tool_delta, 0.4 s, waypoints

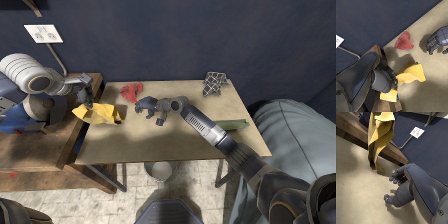R -130 541 440, -38 91 17, -83 -41 38, 40, tips 15 19 125, 21 74 125, 4 74 125, -12 75 122, -28 77 109. L -303 385 372, 1 100 0, 6 0 -100, 0, tips 14 -30 124, 18 -45 123, 3 -46 125, -13 -47 121, -27 -49 109. Base. Head -3 50. Camera 1404, 0 77 64, 100 0 0

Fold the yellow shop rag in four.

R500500500500500500499t500500500i500500500r500499500l500500500 L499438461500500500501t503481494i502508496m501505498r500500500l500500500 B500500500 E497500
